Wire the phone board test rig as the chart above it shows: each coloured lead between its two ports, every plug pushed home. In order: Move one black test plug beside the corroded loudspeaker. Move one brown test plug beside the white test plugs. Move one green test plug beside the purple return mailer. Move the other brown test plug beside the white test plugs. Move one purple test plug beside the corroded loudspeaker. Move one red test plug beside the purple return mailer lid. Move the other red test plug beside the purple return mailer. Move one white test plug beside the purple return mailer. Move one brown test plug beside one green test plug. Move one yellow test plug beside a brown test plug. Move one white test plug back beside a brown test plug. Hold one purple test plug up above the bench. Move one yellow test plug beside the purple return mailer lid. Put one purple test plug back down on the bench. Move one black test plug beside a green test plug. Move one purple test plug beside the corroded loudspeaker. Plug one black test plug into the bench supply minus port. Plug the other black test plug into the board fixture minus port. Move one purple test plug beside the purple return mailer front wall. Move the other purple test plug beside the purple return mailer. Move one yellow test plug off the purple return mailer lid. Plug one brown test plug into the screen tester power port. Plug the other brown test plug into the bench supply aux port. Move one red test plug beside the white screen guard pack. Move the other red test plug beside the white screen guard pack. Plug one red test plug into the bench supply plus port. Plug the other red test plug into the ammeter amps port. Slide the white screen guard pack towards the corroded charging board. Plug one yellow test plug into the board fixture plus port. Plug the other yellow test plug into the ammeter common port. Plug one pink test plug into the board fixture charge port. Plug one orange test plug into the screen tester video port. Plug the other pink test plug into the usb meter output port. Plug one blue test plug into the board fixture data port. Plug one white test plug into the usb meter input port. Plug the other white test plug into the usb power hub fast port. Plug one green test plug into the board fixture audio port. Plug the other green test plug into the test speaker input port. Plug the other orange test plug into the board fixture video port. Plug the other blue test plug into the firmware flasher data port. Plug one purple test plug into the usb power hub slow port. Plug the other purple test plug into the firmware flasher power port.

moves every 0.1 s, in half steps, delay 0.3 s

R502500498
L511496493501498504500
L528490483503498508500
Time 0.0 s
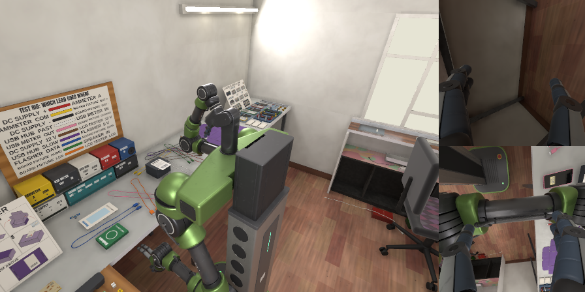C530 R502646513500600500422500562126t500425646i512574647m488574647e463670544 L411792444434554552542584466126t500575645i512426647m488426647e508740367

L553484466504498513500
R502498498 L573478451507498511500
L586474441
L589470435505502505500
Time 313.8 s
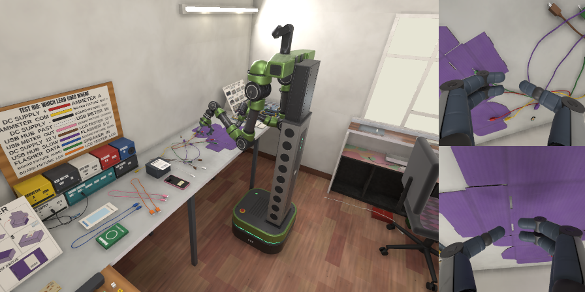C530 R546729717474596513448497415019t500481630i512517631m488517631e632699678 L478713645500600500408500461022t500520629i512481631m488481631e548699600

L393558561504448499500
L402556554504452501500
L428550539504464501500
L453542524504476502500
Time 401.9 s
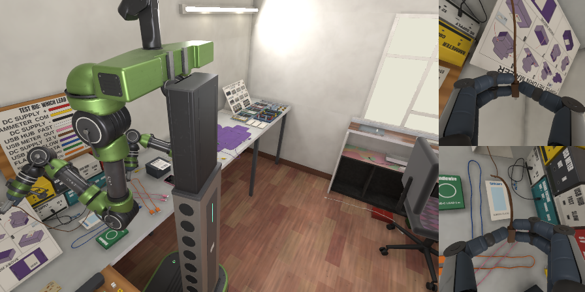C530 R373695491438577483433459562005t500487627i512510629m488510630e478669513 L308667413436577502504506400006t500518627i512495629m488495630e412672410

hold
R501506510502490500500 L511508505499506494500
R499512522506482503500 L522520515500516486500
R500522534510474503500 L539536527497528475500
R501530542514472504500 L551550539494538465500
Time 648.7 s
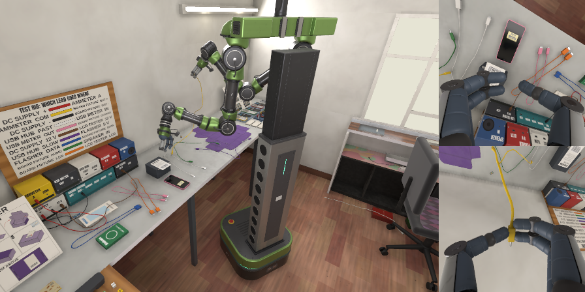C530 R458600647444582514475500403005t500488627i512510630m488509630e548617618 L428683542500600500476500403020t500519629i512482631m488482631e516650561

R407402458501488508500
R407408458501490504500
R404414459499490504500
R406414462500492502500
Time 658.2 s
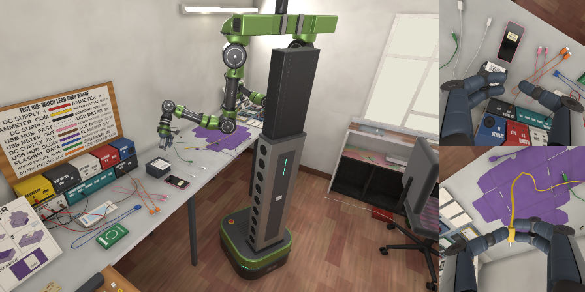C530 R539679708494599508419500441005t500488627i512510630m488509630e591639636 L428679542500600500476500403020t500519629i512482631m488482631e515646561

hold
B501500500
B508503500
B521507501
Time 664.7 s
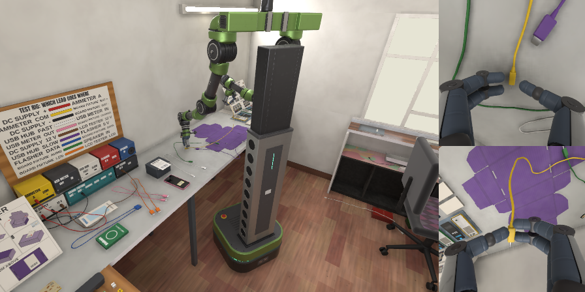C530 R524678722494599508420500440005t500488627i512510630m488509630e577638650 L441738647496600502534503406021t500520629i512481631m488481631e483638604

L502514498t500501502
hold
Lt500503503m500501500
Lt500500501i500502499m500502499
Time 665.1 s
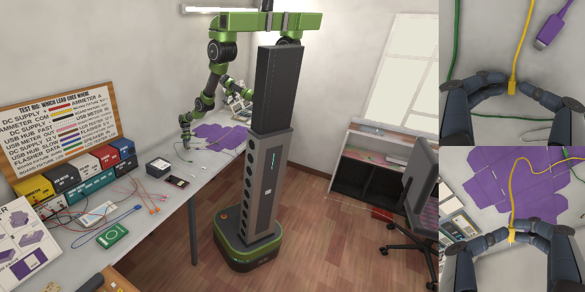C530 R524678721494599508420500440005t500488627i512510630m488509630e577638650 L442743647496600502534503406020t500518627i512481630m488481631e480635608

Lt500498500i500503499m500504498
Lt500495499i500505498m500505498
Lt500495499m500505498
hold
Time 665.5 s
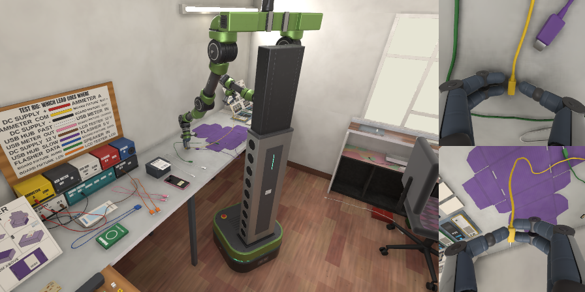C530 R524678721494599508420500440005t500488627i512510630m488509630e576638650 L442743647497600502534503406020t500519627i512482630m488482630e479635609

Lt500498501i500503500m500503500
Li500503501
Lt500498502
Lm500502500
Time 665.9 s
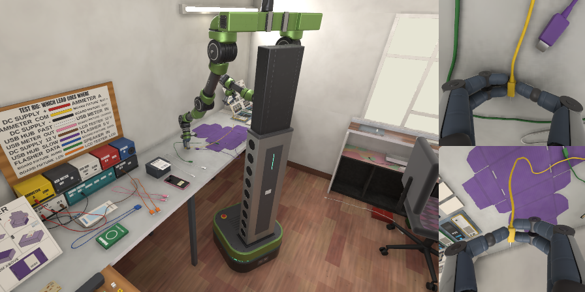C530 R524678722494599508420500440005t500488627i512510630m488509630e576638650 L442744648496600502534503406011t500514624i512486627m488486628e479635609

hold
Lt500498500i500503500m500504499
hold
hold
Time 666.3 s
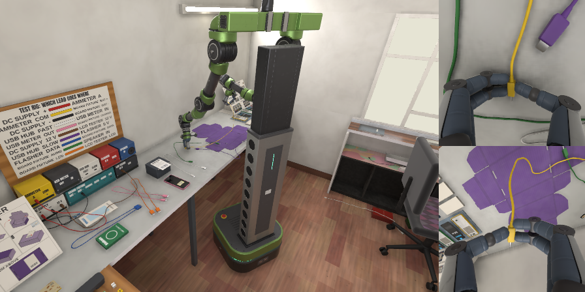C530 R524678721494599508420500440005t500488627i512510630m488509630e576638650 L442744648496600503534504406007t500512625i512487628m488488628e480635609

hold
L503504494
hold
hold
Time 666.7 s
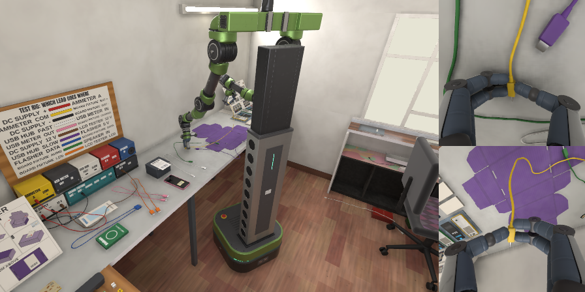C530 R524678722494599508420500440005t500488627i512510630m488509630e576638650 L442744648496600503534504406006t500511624i512488627m488489628e480635609

hold
L503496494502500502500
L503486494
L505476495504500502500
R504498499 L504466497504504502500t500498500i500503500m500502500
R522494501 L511456493503510504500t500499501i500502500
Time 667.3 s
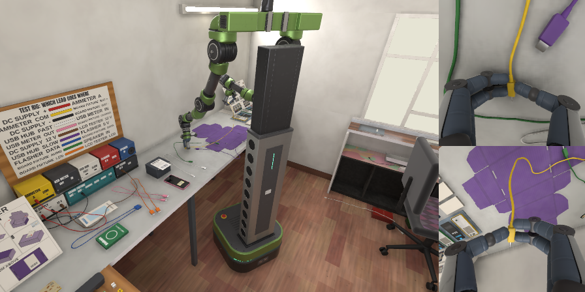C530 R524678722494599508420500440005t500488627i512510630m488509630e577638650 L442744648496600503534504406006t500512625i512488628m488489628e480635608

R547492508498500500500 L519446494501518504500t500498500
R585486517496500498500 L528424506501528506500t500497499i500503499
R618482523494500497500 L534404520501540508500t500496498m500503499
R644476529495500495500 L548390532503556510500t500495498i500504499
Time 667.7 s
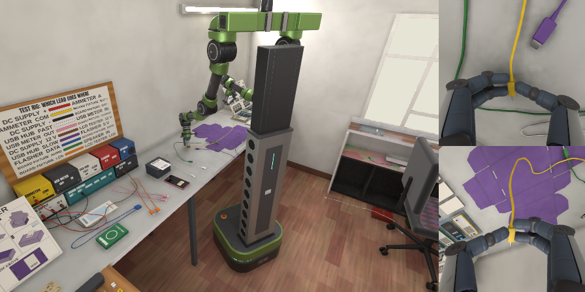C530 R525677722494599508420500440005t500488627i512510630m488509630e577638650 L442739647494600505531506405007t500512627i512488629m488489629e485639602

R659474531495500495500 L561382540504568515500i500504498
R665472531495500495500 L575380542506578517500t500495498i500505498m500505499
R665470531495500495500 L581380543508586517500m500505498
R659472531495500493500 L586380539506588517500t500495497i500506497
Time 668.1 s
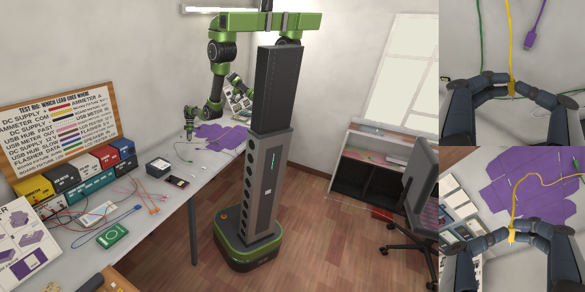C530 R543674726496600505420500440005t500488627i512510630m488509630e584640648 L448724651491599508507508401006t500511627i512488630m488489629e494642594

R646474529495500493500 L588380538504590517500
R618480523 L590380536502588514500t500494497
R587484517497500496500 L592380538500586514500
R553490509 L592382538500582512500
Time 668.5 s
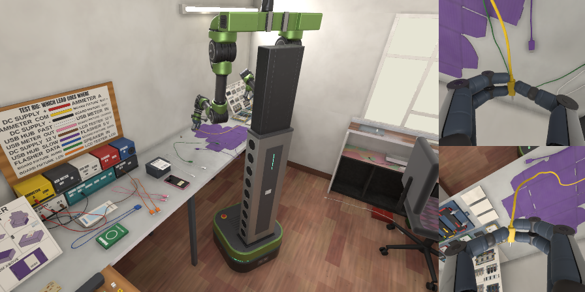C530 R570670731498600502420499440005t500488627i512510630m488509630e593642647 L460704658487598517461510408005t500511627i512488630m488489630e502645584

R526494503 L590384540502576512500
L582394537503570510500
L571408531505562509500
L555428523505550505500
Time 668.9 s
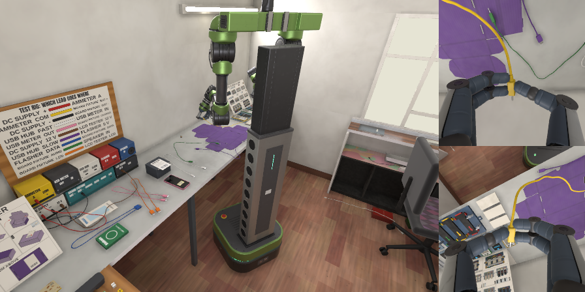C530 R583668734500600500420500440005t500488627i512510630m488509630e596642647 L475685664489597523423506436005t500511627i512488630m488489630e505645578

L538446515504538502500
L523468507502524502500t500496498i500505498m500504498
L510484503502512500500t500497499i500504498m500503499
L504494501
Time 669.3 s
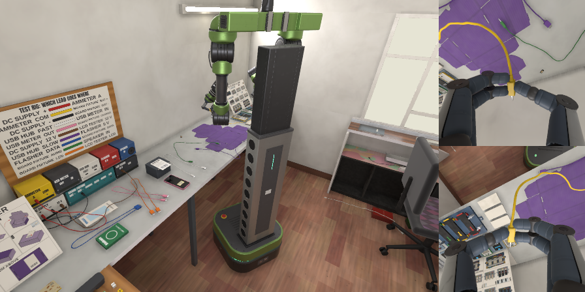C530 R584668734500600500420500440005t500488627i512510630m488509630e596642647 L485672669492596527407503463005t500511627i512488630m488489630e506645578

hold
Lt500496498
hold
hold
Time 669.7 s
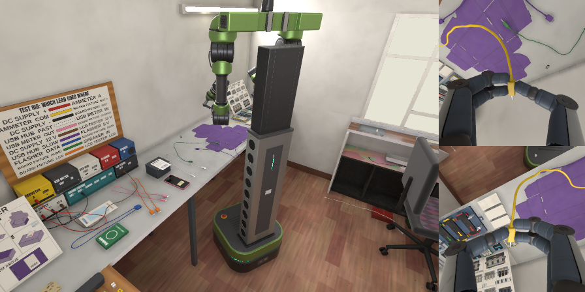C530 R584668734500600500420500440005t500488627i512510630m488509630e596642647 L488668671495596529404503473006t500511627i512488630m488489630e506645579

hold
R499498496 L499500496
hold
hold
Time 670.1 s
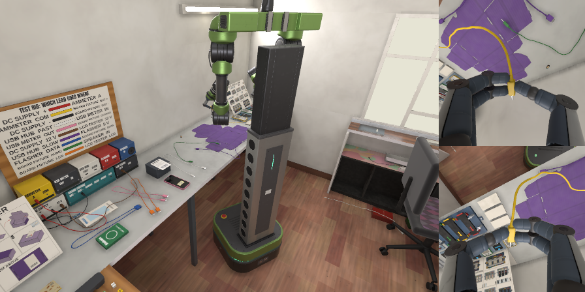C530 R584668734500600500420500440005t500488627i512510630m488509630e596642647 L488668671495596529404503473006t500511627i512488630m488489630e506645579

hold
hold
hold
B498501502
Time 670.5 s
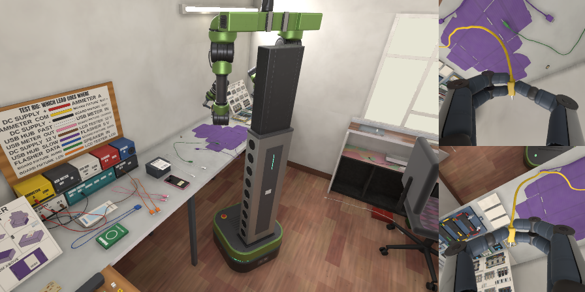C530 R584668734500600500420500440005t500488627i512510630m488509630e596642647 L488668670495596529404503473006t500511627i512488630m488489630e506645578

B494504506
B487509513
B480514521
B472519528
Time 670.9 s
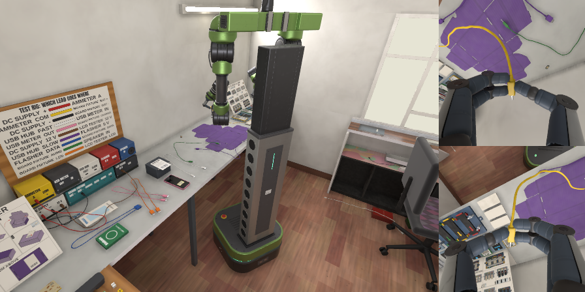C530 R583668734500600500420500440005t500488627i512510630m488509630e596642647 L488668670495596529404503472006t500511627i512488630m488489630e506645578

B466523535
B459527541
B454530546
B450533550
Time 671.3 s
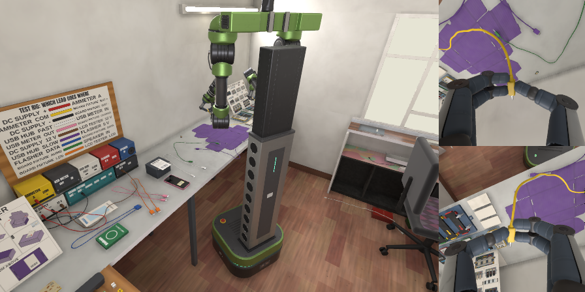C530 R574668726500600500424500436005t500488627i512510630m488509630e592643639 L482668657493596528406503467006t500511627i512488630m488489630e505645565

B446535554
B443537558
B440538560
B439538561
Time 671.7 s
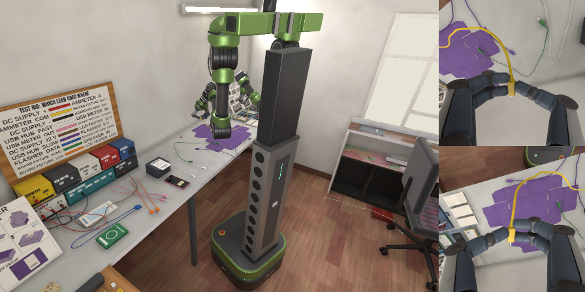C530 R551668699500600500434500425005t500488627i512510630m488509630e582643620 L470668617489596527412503453006t500511627i512488630m488489630e506645535

B438539562
B439539562
B441538560
B443536557
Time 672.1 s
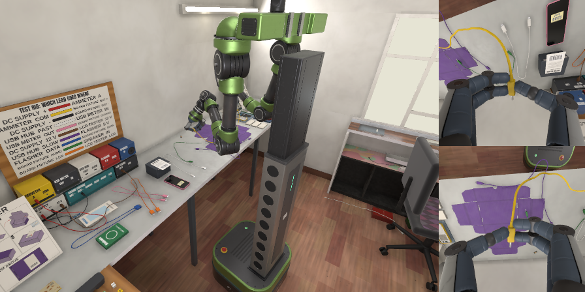C530 R528667665501600500448500414005t500488627i512510630m488509630e574643593 L464668570485596525421503438006t500511627i512488630m488489630e514645497

B446534554
B450532550
B455529546
B461526540
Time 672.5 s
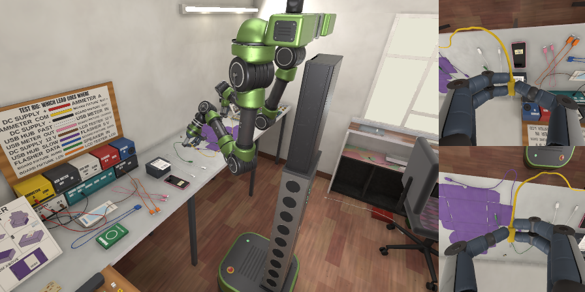C530 R513667628501600500464500407005t500488627i512510630m488509630e570642565 L466668523480596522433503426006t500511627i512488630m488489630e528645459

B467522534
B474518527
B480514520
B487509513
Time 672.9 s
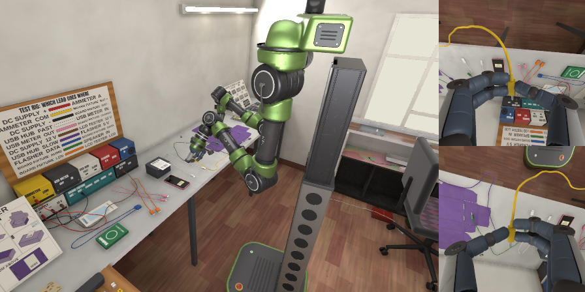C530 R506667599500600500476501403005t500488627i512510630m488509630e571642543 L473668489478595520443503418006t500511627i512488630m488489630e544645433

Lt500495497i500504499 B495504506
B502501504
B508501506
B515502512
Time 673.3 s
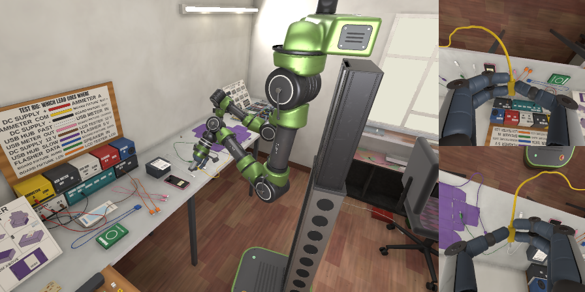C530 R505667587500600500482501402005t500488627i512510630m488509630e572642533 L477668476477595518448503415006t500511627i512488630m488489630e552645421

B521503518
B527504523
B532505528
B538506532
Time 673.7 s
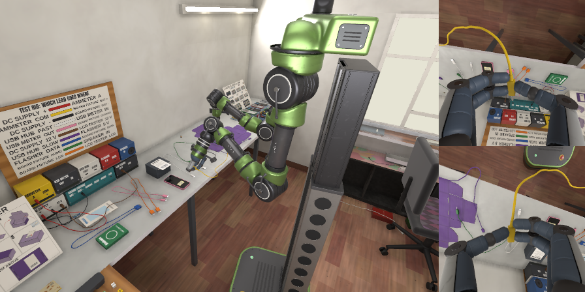C530 R500668587500600500483500401005t500488627i512510630m488509630e568642533 L474668475476596517449503414006t500511627i512488631m488489630e550645421

B543507537
B547508540
B550508544
Lt500496497i500504497m500502499 B554509547
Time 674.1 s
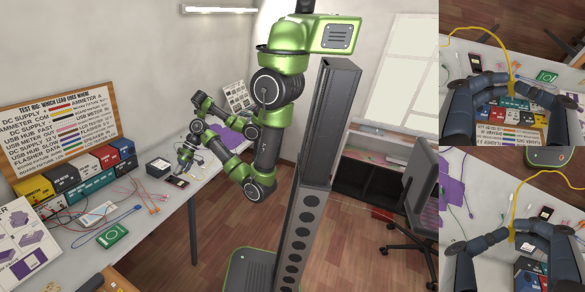C530 R477667581500600500491500400005t500488627i512510630m488509630e549642533 L460668468475596516456503410006t500511627i512488631m488489630e540645420

B557510549
B559511551
Lt500498500i500504498m500504498 B560511552
B561511553
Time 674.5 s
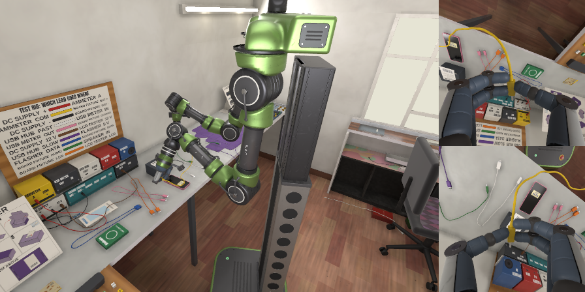C530 R437668567500600500506500400005t500488627i512510630m488509630e520642530 L437668453473596512470503405006t500511627i512488630m488489630e525645417

B562510553
B561510553
B560510552
B558510550
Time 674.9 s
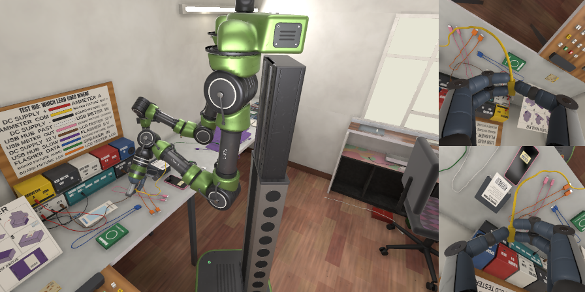C530 R397668546500600500521500402005t500488627i512510630m488509630e485642522 L414668432472596507485503401006t500512628i512488630m488489630e508645411

B555510548
B552509545
B548508542
B544507538
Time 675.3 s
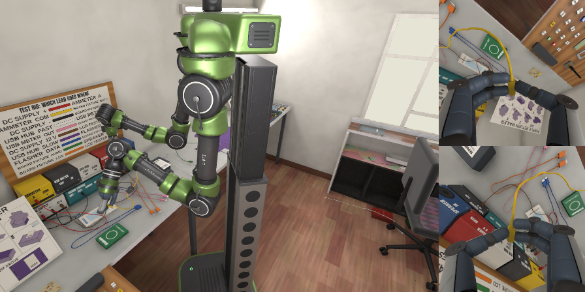C530 R361668519500600500535500407005t500488627i512510630m488509630e452642509 L396668410471596503500503400006t500512628i512488630m488489630e491645402

B539507534
B535505530
B529504525
B523503520
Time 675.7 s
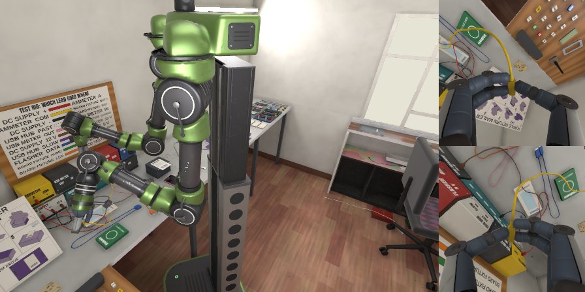C530 R336668494500600500546500411005t500488627i512510630m488509630e427643494 L384668389471596500512503401006t500512628i512488630m488489630e479645393

B517503514
B511502509
hold
hold
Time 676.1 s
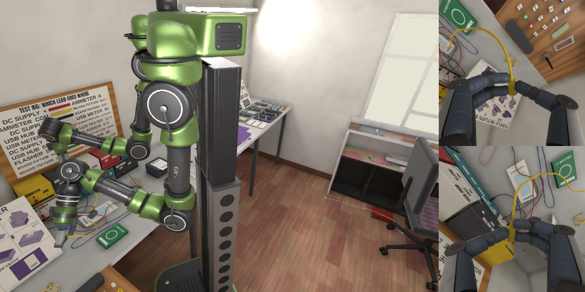C530 R323668478500600500552500415005t500488627i512510630m488509630e412643484 L378668377471596498519503402006t500512628i512488630m488489630e472645387

hold
hold
hold
hold
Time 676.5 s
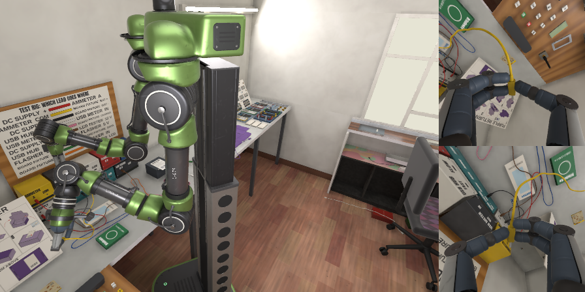C530 R322667476500600500553500415005t500488627i512510630m488509630e409643481 L378668375471596497520503402006t500512628i512488630m488489630e471645386

hold
Lt500496498
hold
hold
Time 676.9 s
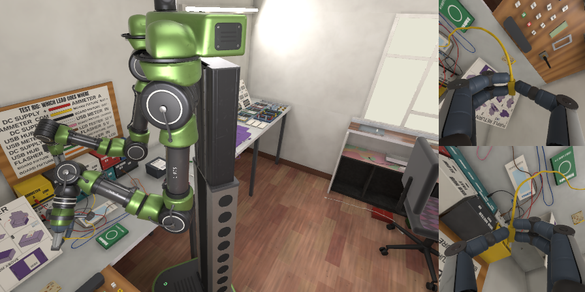C530 R322668476500600500553500415005t500488627i512510630m488509630e409642481 L377668376471596497520503402006t500512628i512488630m488489630e470645386

hold
R502502500 L502502500
R500514498e498516500 L500516500e498516500
R500532498e498534500 L500534498e498534500
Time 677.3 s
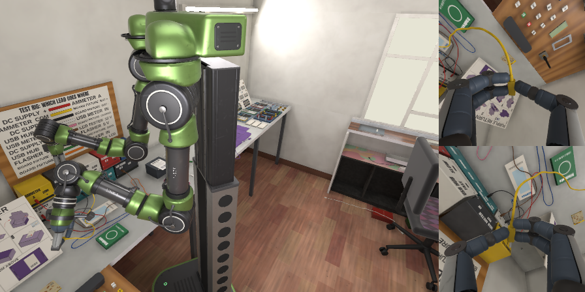C530 R322668476500600500553500415005t500488627i512510630m488509630e409643481 L377668376471596497520503402006t500512628i512488630m488489630e471645386

R502550500e500550500 L502552498e500550500
R502558500e500556500 L502558500e500556500
R504558501e500556500 L504558501e500556500
R504548501e498554500 L502546500e496554499
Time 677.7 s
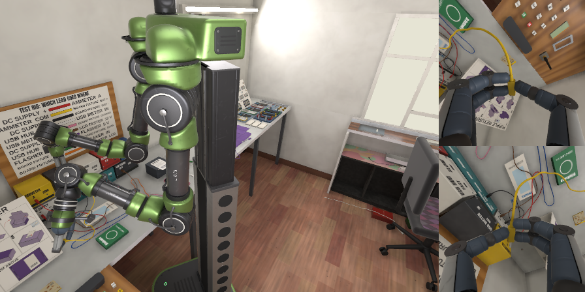C530 R322671476500600500553500415005t500488627i512510630m488509630e409644481 L377671375471596497520503402006t500512628i512488630m488489630e471647386

Re496538499 L502528500e496538499
R502512500 L502512500
hold
hold
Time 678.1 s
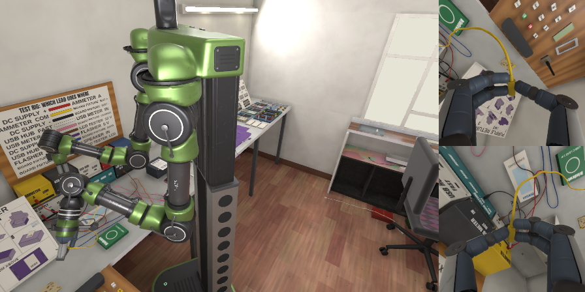C530 R322680476500600500553500415005t500488627i512510630m488509630e409653481 L377680375471596497520503402006t500512628i512488630m488489630e471656386

hold
hold
hold
R502500500 L502500502
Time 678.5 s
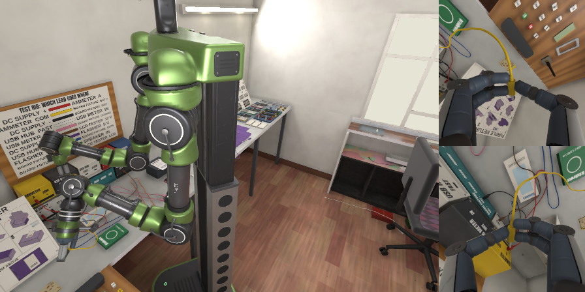C530 R322681476500600500553500415005t500488627i512510630m488509630e409656481 L377681376471596497520503402006t500512628i512488630m488489630e470659386

R502510502500508500500 L502508514502500500500
R503526504500518502500 L502518533
R503548506500532502500 L501532555504502501500
R503568510498544504500 L501542571506502501500
R502588512497558506500 L501542569
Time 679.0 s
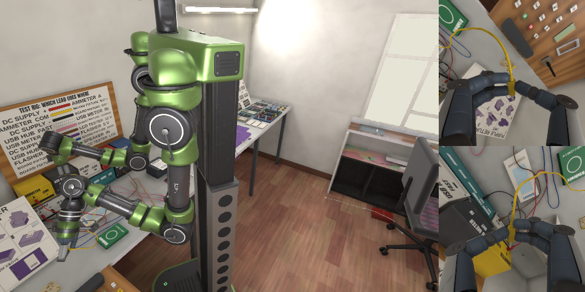C530 R322681476500600500553500415005t500488627i512510630m488509630e409656481 L377682376471596497520503402006t500512628i512488630m488489630e470659386

R502604516499568506500 L501534559506502501500
R504614517499576506500 L501520536
R504620517499578508500
R504620517501578508500
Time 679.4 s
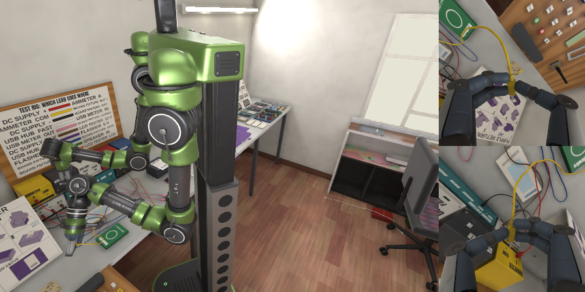C530 R322691477499600499533500406005t500488627i512510630m488509630e410656482 L377687386470596500519506402006t500512628i512488630m488489630e471659386

R504618517501576508500
R495610520501568506500
R485598524501556504500
R474578527502538502500
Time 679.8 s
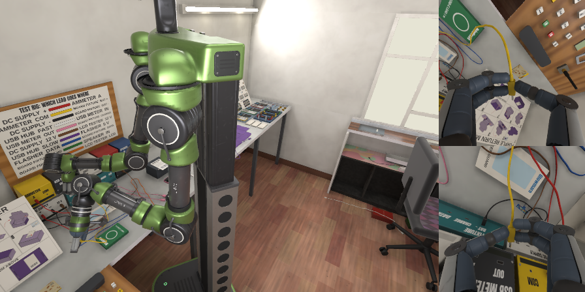C530 R322710480495600500491500400005t500488627i512510630m488509630e407655482 L377690390470595501518507402006t500512628i512488630m488489630e471659386

R466560528
R466542528
R469530522500502502500
R480518516
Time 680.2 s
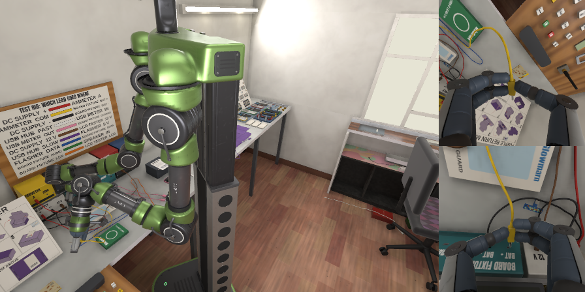C530 R319728483493600503458500409005t500488627i512510630m488509630e399653481 L377690390470595502518507402006t500512628i512488630m488489630e471659386

hold
hold
hold
hold
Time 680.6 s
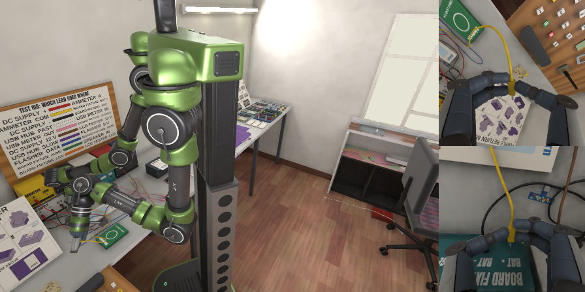C530 R314734487493600504455500411005t500488627i512510630m488509630e391650481 L377690390470595502518507402006t500512628i512488630m488489630e471659386

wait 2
R500498502500498500500
R498496504500496500500
R496496503500494500500
R494496503500494500500
R493496505
